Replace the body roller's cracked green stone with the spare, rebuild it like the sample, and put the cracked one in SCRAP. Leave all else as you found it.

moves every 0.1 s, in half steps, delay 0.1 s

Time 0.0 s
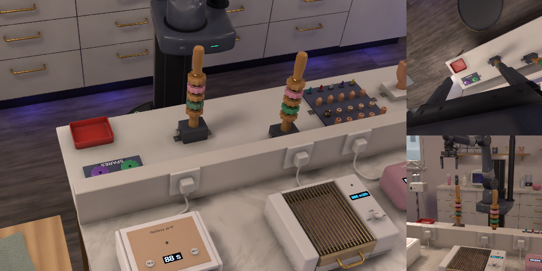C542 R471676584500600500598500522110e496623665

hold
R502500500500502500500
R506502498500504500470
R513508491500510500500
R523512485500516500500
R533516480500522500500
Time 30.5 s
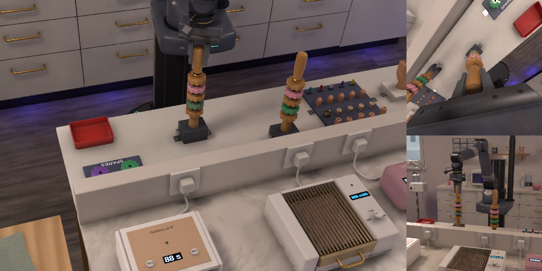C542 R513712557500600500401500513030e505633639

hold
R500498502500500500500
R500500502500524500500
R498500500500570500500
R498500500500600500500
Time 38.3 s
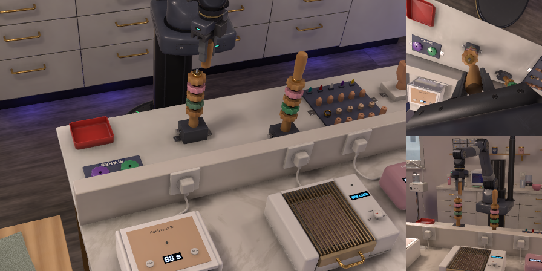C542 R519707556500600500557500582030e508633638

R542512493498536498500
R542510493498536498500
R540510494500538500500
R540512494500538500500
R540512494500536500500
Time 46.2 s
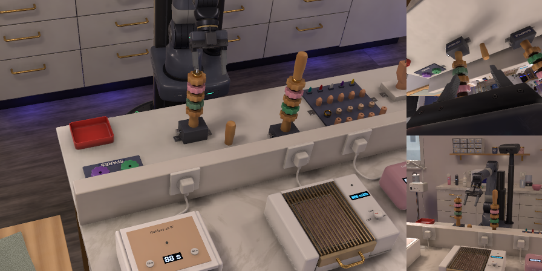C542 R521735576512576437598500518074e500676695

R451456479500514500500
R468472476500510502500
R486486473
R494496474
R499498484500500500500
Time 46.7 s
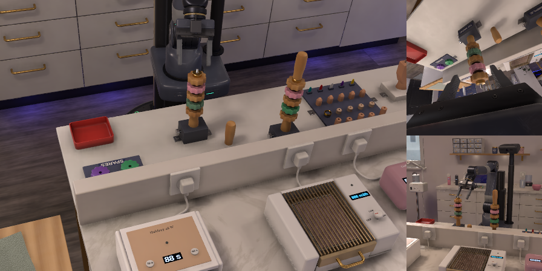C542 R510724570504577436600500507074e501676691

R500500496
hold
hold
R500504496
R501514490
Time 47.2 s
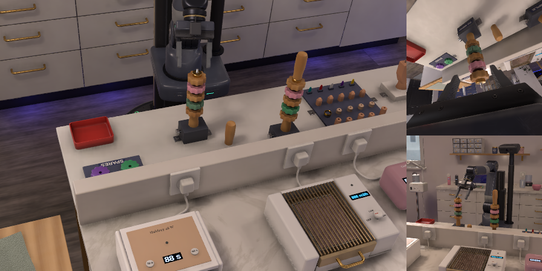C542 R510724568504577436600500507074e501676689

R505528480
R506538474500498500500
R506544470
R506542470
R504536474
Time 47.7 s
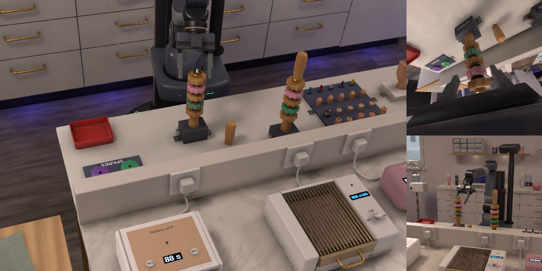C542 R511732562505577436600500508074e502676683

R503528478
R501522484
R501514488
R500506494
hold
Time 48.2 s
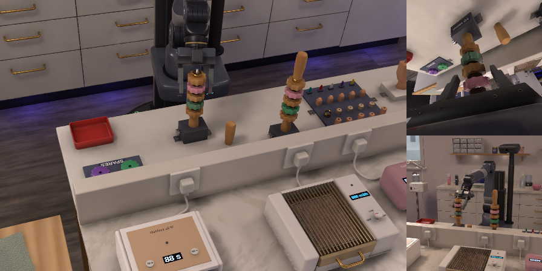C542 R512740556505577436600500508074e502676676

hold
R500500502500500500460
R500500502500500500460
R498498500500500500460
R498498500500500500460
R500500500500500500460
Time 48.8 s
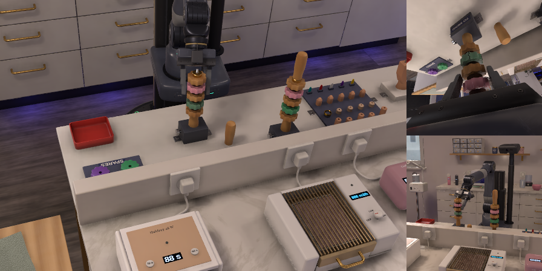C542 R512740556505577436600500508055e502676675

R500500500500500500490
R500500500500500500490
R500500500500500498490
hold
hold
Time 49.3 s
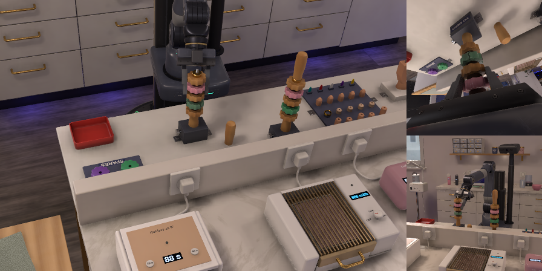C542 R512740556505577436600500508051e502676675

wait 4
R500502500
hold
hold
R500494500
R500482500
R500462500
R500444500
R500432500
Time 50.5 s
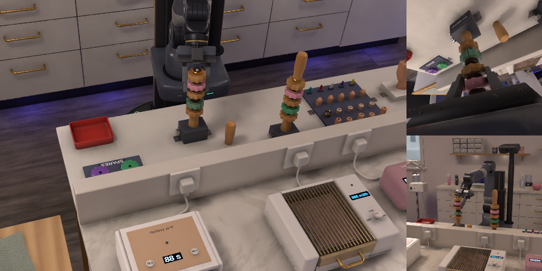C542 R513736556505577436600500508051e502676676

R498424500
R498422500
R498420502
R498428504
R499442510
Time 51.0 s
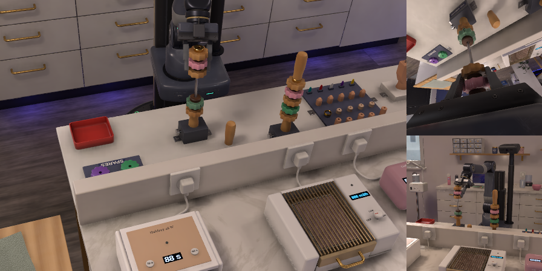C542 R513716556506577436600500508051e502676677

R499462518
R498478528
R502498530500498500500
R508516530
R517538523500496500500
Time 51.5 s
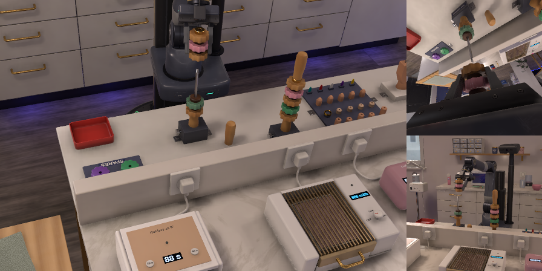C542 R513707561506577436600500509051e502676682

R525556519500492500500
R533576516500490500500
R541586518500490500500
R545592519500488500500
R545596519500488500500
